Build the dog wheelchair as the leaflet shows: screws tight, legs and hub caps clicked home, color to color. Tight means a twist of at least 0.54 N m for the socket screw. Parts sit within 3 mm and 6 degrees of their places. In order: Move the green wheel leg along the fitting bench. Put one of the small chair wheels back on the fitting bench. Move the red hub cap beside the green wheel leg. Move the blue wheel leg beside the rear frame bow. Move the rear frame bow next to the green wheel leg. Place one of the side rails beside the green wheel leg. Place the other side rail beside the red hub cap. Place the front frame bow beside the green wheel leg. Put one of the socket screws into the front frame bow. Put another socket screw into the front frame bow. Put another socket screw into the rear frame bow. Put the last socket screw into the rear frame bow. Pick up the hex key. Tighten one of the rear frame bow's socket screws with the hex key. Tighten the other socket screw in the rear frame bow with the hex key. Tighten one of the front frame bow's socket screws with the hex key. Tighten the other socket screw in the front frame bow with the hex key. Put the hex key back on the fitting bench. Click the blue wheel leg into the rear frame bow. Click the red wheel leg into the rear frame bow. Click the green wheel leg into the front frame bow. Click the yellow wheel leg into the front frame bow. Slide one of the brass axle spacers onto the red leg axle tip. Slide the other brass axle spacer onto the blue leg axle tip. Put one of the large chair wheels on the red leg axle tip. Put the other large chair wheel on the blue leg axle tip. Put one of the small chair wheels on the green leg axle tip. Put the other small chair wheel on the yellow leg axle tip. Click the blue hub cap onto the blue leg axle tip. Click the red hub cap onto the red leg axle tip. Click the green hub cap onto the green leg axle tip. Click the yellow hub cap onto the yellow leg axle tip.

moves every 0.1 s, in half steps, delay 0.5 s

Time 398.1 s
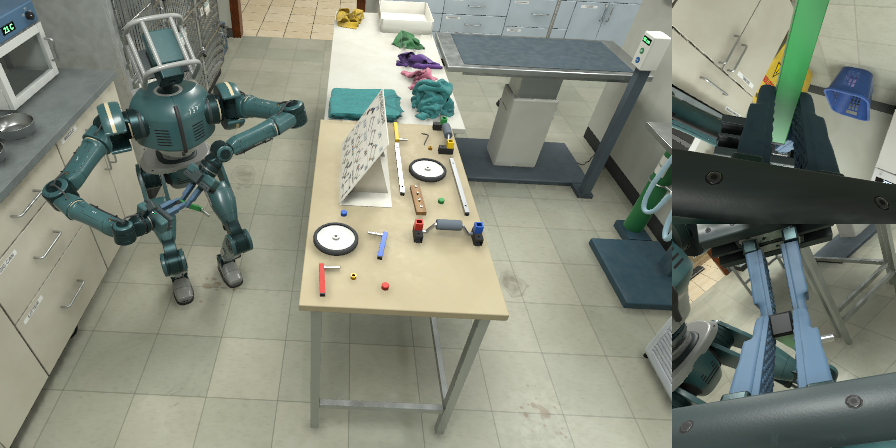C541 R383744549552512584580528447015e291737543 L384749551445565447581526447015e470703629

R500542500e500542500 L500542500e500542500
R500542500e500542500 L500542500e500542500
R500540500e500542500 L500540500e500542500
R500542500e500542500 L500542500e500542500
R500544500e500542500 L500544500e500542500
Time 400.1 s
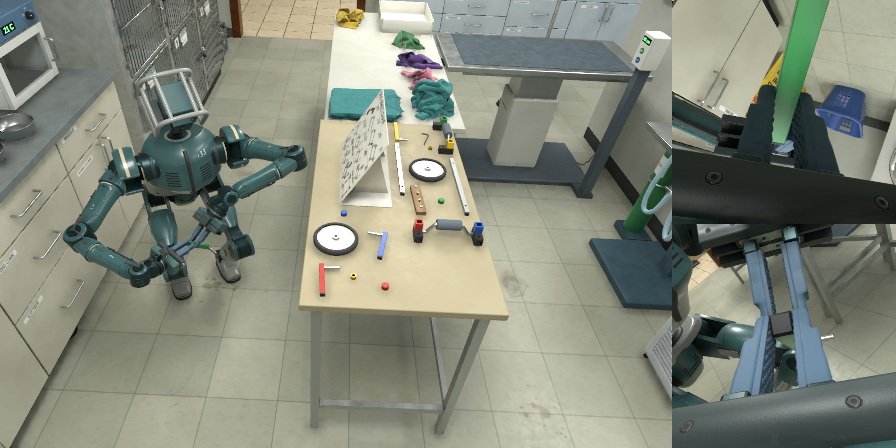C541 R383791549552512584580528447015e291783543 L384796551445565447581526447015e470750629

hold
L501502501500500500508
hold
L500502500500500500512
hold
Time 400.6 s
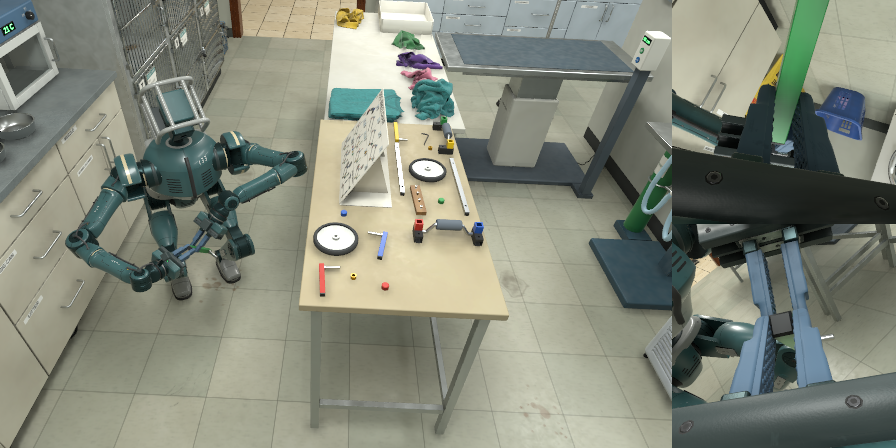C541 R383794549552512584580528447015e291787543 L384799551445565447581526447015e470753629

hold
hold
L500500500500500500511
L501498501
L504496504
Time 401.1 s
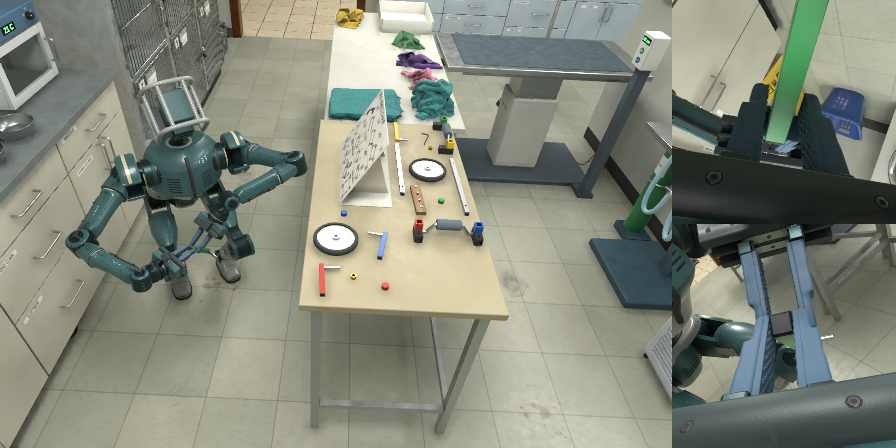C541 R382795549552513584580528447015e291787543 L384799551445565447581526447027e470753629

L514484514
R500502500 L527470524
R500518489497506506500 L531464529
R502542473490514513500 L528468526
R501568455484520521500 L517480517
